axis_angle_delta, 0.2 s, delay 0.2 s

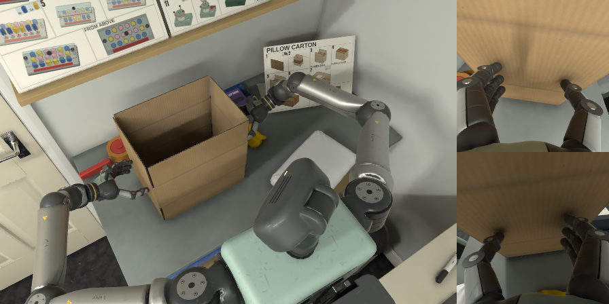R 606 -157 186, -1 89 -46, 100 1 0, 100, tips 0 -60 145, 23 58 146, 0 58 147, -23 58 147. L 583 243 184, 16 -87 -46, -98 -18 0, 98, tips 0 58 145, 23 -59 147, 0 -58 147, -23 -58 147. Camera -100 259 1258, 49 -27 -83, -48 -88 1

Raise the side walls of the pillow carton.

right position: -3.5 0.8 0.0; rotation: 0.01 0.04 1.00 11.4; gripper: 10.2; thumb: 0.0 -0.2 0.1; index: 0.0 -0.2 0.1; middle: 0.0 0.0 0.0; ring: 0.0 0.0 0.0
left position: 3.3 -0.4 -0.1; rotation: -0.04 0.00 1.00 13.1; gripper: 9.2; thumb: 0.0 -0.6 0.1; index: 0.0 0.1 0.0; middle: 0.0 0.0 0.0; ring: 0.0 -0.1 0.0
